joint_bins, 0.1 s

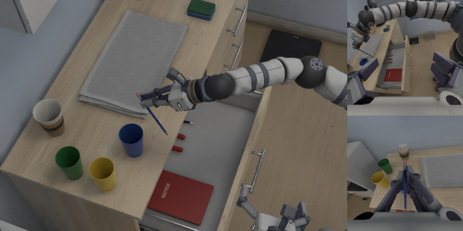R joints 125 11 90 56 -117 -54 -123, 713 -49 440, 85 14 -50, 6 -98 -17, 6. L joints 151 76 90 114 -31 -68 135, 317 156 521, 18 -86 -48, -97 -6 -25, 120. Torso joints 398. Camera 333 642 1570, 22 -50 -84, -94 -35 -3

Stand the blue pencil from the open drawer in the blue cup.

126 123 125 119 121 144 124 0 128 128 128 128 128 128 128 255 128
